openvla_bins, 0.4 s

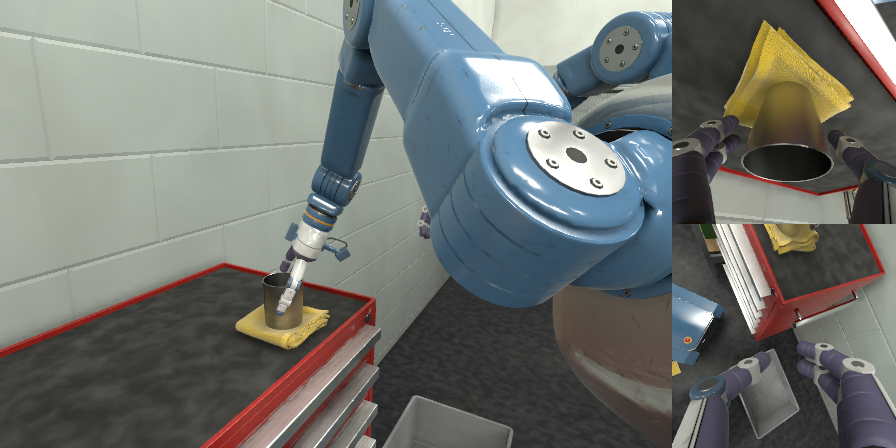R 222 29 920, -54 82 16, -59 -51 63, 28, tips 0 -23 146, 12 22 146, -12 22 147. L -100 131 774, -43 88 19, 9 25 -96, 97, tips 0 58 145, 12 -57 147, -12 -57 147. Camera 389, 1 -97 -24

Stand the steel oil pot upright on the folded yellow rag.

128 128 128 128 128 128 57 128 128 128 128 128 128 128 128 128 145 93 120 128 128 128 197 128 128 128 128 128 128 128 128 128
